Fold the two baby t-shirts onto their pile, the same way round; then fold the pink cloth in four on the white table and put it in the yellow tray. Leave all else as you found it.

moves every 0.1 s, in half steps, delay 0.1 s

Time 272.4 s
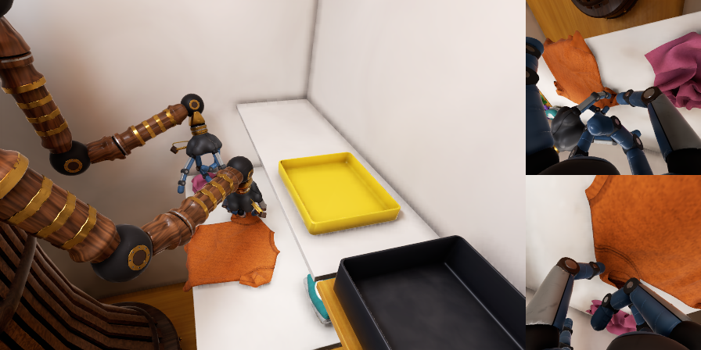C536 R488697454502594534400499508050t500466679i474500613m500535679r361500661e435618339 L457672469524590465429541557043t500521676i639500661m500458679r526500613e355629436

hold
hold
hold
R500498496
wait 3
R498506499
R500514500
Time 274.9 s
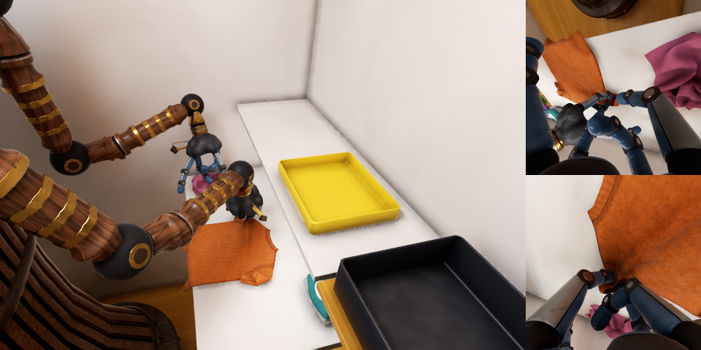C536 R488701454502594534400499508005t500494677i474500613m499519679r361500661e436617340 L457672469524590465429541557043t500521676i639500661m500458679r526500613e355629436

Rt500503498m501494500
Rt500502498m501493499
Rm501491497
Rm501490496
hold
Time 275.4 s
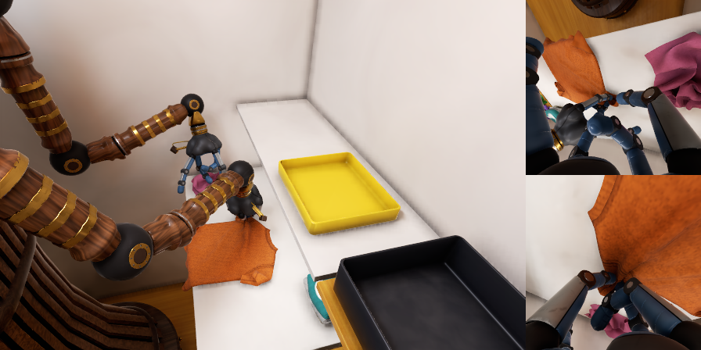C536 R488701454502594534400499508001t500493677i474500613m499514680r361500661e436617340 L457672469524590465429541557043t500521676i639500661m500458679r526500613e355629436

R499500497m501491496
R499496497
hold
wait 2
R497496497
R497490497
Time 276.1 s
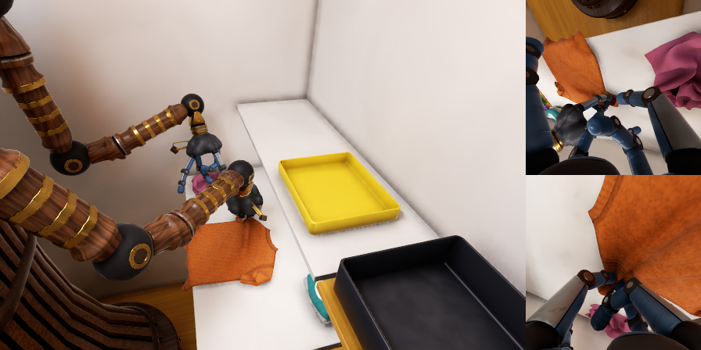C536 R488700454502594534400499508001t500493677i474500613m499513680r361500661e435617340 L457672469524590465429541557043t500521676i639500661m500458679r526500613e355629436

R498486495503500499500
R499478493
R498472490504500500500
R498466484509500500500
R500464476512500499500
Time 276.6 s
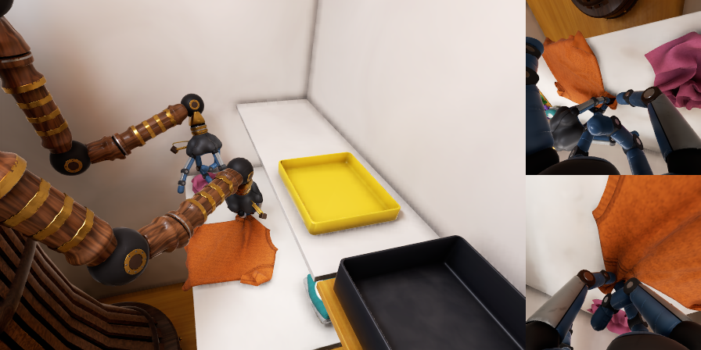C536 R488695452503593537400500508001t500493677i474500613m499513680r361500661e432620336 L457672469524590465429541557043t500521676i639500661m500458679r526500613e355629436

R501466468514500498500
R501472463515500496500
R501480459517502492500
R504486456517502492500
R505492454519500493500
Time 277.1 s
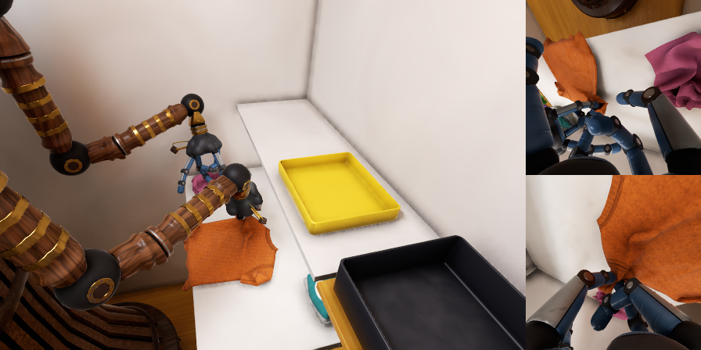C536 R489687443507586550400503509001t500493677i474500613m499513680r361500661e415626327 L457672469524590465429541557043t500521676i639500661m500458679r526500613e355629436

R506498452520500494500
R506506452522502495500
R506510457521502496500
R506514463519500497500
R503514469514500498500
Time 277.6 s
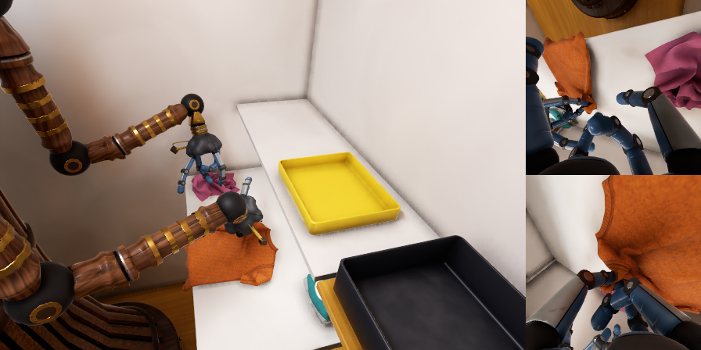C536 R491687433511576564401506510001t500493677i474500613m499513680r361500661e400628324 L457672469524590465429541557043t500521676i639500661m500458679r526500613e356629436

R502512477510500498500
R503508484507500499500
R500506491
hold
hold
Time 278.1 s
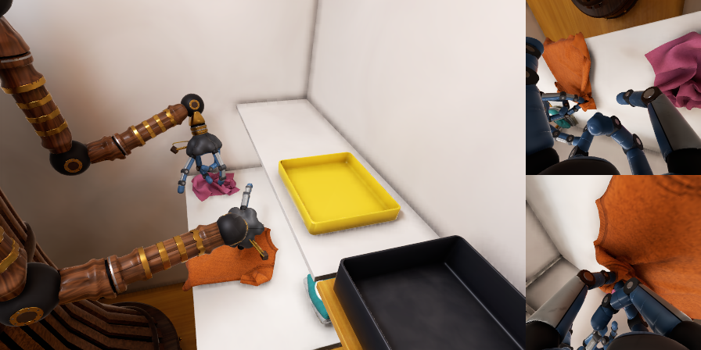C536 R492690428512570571401506511001t500493677i474500613m499513680r361500661e395629324 L457672469524590465429541557043t500521676i639500661m500458679r526500613e356629436

hold
Lt500498501m500496500
Lt500495503m500493500
Lm500493500
Lt500492500m500492500
Lt500493499m500493500
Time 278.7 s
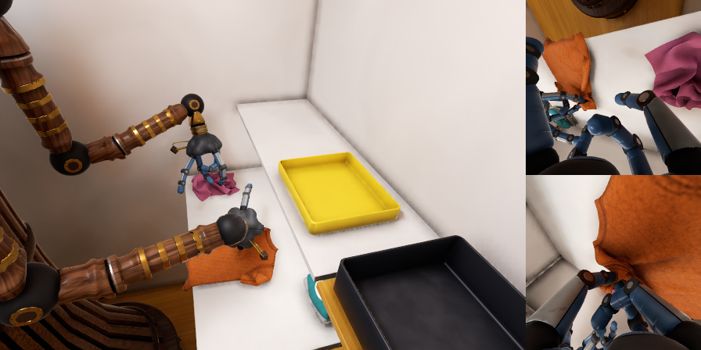C536 R492690428512570570401506511001t500493677i474500613m499513680r361500661e395629324 L457672469524591465429541557045t500515679i639500661m500451679r526500613e356629436

Lt500494498
Lm500497500
hold
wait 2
L499502497501504498500
L501508494500508496500
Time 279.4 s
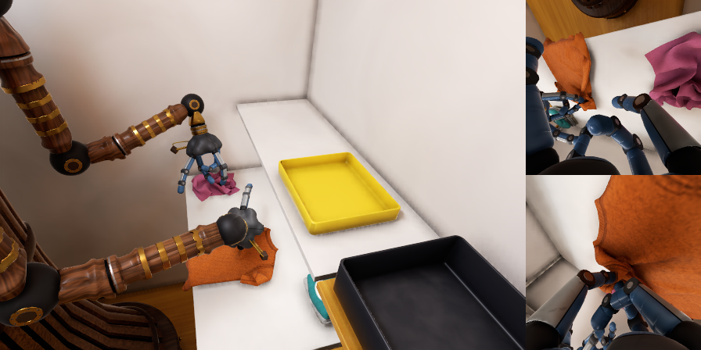C536 R492690428512570570401506511001t500493677i474500613m499513680r361500661e395629324 L457672469524590465429541557045t500509677i639500661m500445679r526500613e356629436

L500514489499514493500
L504520486500520491500
L506526481499524488500
L509532475498528486500
L510536472495530487500
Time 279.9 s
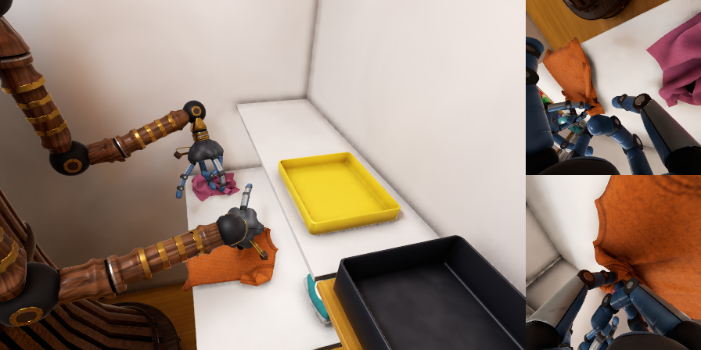C536 R492690428512570570401506511001t500493677i474500613m499513680r361500661e395629324 L459679465525588458446548569045t500509677i639500661m500445679r526500613e355629436

L513536471494530489500
L513536466493530490500
L515536463493528492500
L517534462494526495500
L517534462494524495500
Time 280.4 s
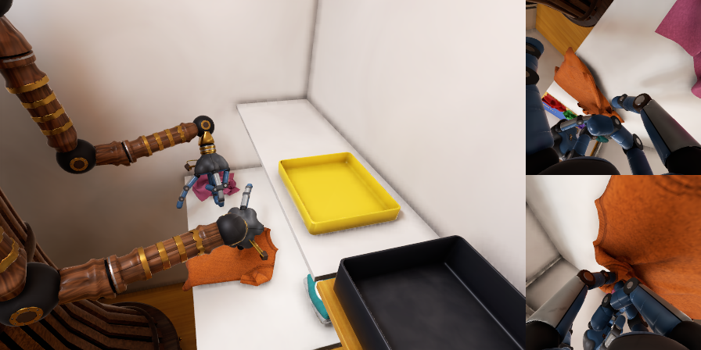C536 R492690428512570570401506511001t500493677i474500613m499513680r361500661e395629324 L463689455518583446471556577045t500509677i639500661m500445679r526500613e361628439

L520532461494522495500
L518530460495520498500
L516524464496516498500
L513518471496512498500
L510514478498508499500
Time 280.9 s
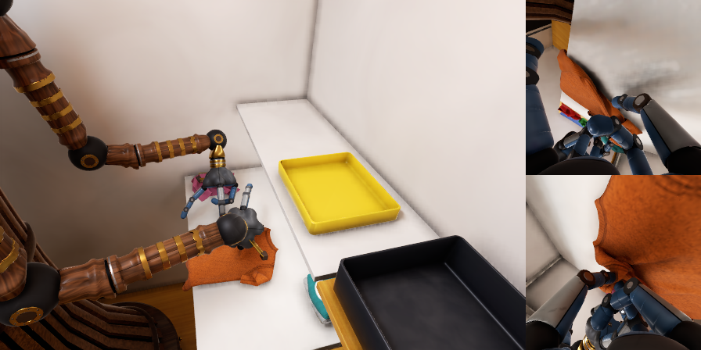C536 R492690428512570570401506511001t500493677i474500613m499513680r361500661e395629324 L468697445510579439487561578045t500509677i639500661m500445679r526500613e369626441

L507508484500506500500
L502504490
hold
hold
hold
R499494502
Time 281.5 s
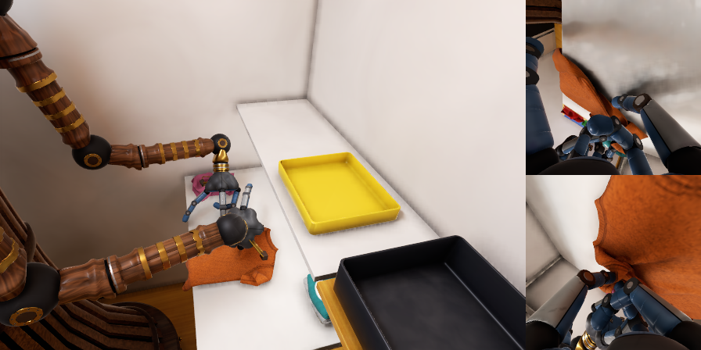C536 R492690428512570570401506511001t500493677i474500613m499513680r361500661e395629324 L469699443508579439489561578045t500509677i639500661m500445679r526500613e370626441

R499490506
R498486510
R498484514
R496480518
R497476521
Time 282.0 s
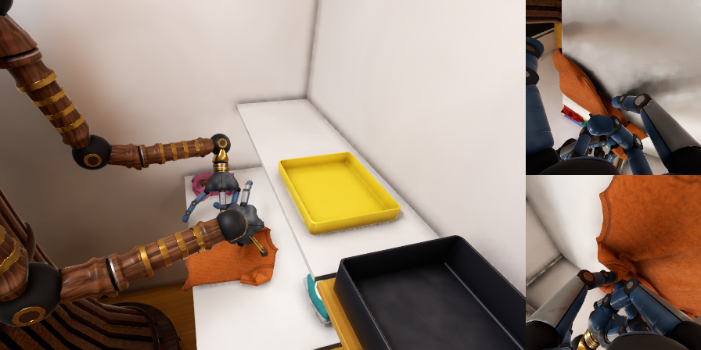C536 R492688430512570570401506511001t500493677i474500613m499513680r361500661e396629324 L469699443508579439489561578045t500509677i639500661m500445679r526500613e370626441

R498476519
R498480514
R498486510
R499490506503500499500
R498494504
